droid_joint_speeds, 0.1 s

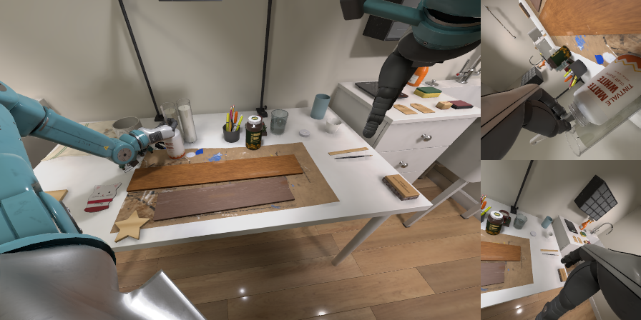R joints 130 6 -85 84 -99 93 -103, 526 35 395, 0 0 -100, 100 0 0, 96, tips 15 -12 123, 21 106 124, 4 106 125. L joints -2 104 -43 96 -73 -53 93, 489 649 171, 70 71 -9, -71 70 -1, 1, tips 15 -39 125, 21 -55 126, 4 -56 125. Torso joints 227. Camera 168 50 546, 59 44 -68, 60 -80 0

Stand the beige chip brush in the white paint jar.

[0.02, 0.00, 0.01, -0.01, 0.01, 0.01, -0.01, 0.00, 0.000, 0.000, 0.000, 0.000, 0.000, 0.000, 0.000, 0.000, 0.000, 0.20, 0.36, -0.15, 0.07, 0.00, 0.35, 0.61, 1.00, 0.000, 0.000, 0.000, 0.000, 0.000, 0.000, 0.000, 0.000, 0.000, -0.007]
